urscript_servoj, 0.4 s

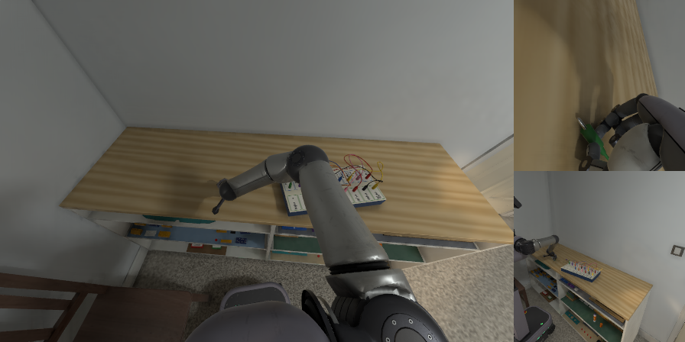R joints 94 4 44 84 43 39 -96, 535 64 0, 11 -19 -98, 86 51 0, 1, tips 14 28 90, 16 46 92, 6 36 56, -8 34 51. Torso joints 785. Base. Head -8 52. Camera 125 -11 670, 61 -9 -79, -14 -99 0
servoj([1.6436, 0.0613, 0.7611, 1.4630, 0.7576, 0.6815, -1.6749])
rq_move(253)
set_thumb([0.014, 0.028, 0.090])
set_index([0.016, 0.046, 0.092])
set_middle([0.006, 0.036, 0.056])
set_ring([-0.008, 0.034, 0.051])
set_torso([0.785])
set_base([0.000, 0.000, 0.0000])
set_head([-0.1400, 0.9091])

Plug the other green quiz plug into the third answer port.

servoj([1.6526, 0.0746, 0.7781, 1.4771, 0.7686, 0.6927, -1.6961])
rq_move(255)
set_thumb([0.016, 0.044, 0.081])
set_index([0.019, 0.030, 0.081])
set_middle([0.006, 0.036, 0.055])
set_ring([-0.008, 0.034, 0.049])
set_torso([0.786])
